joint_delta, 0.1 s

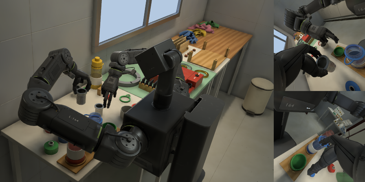R joints 108 61 -94 128 127 -64 -41, 347 -118 1000, 1 1 -100, -23 97 1, 81, tips 13 -10 103, 20 89 105, 5 89 106, -8 34 54, -18 32 49. L joints 110 25 -92 91 133 -68 -45, 448 -28 1054, 1 0 -100, 30 95 0, 43, tips 13 -10 105, 20 -67 105, 5 -66 106, -8 -34 49, -18 -33 44. Torso joints 635. Base. Camera -254 817 1736, 39 -77 -51, -85 -52 13

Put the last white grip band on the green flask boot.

R467615466517461490450500t500500500i500501500m500500500r500500501l500501501 L552555504610503536611486t501481497i499510499m500509498r500499499l500499499 B500500500
